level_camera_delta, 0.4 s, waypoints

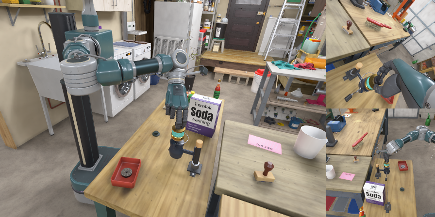R 75 359 547, -1 100 0, 6 0 -100, 27, tips 16 26 125, 23 68 125, 6 67 125, -10 43 56, -22 41 51. Camera 558, 2 49 87, 100 -5 0

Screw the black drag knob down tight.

R510488495501500498513t499494500i500506500m500508500r500498504l500498505
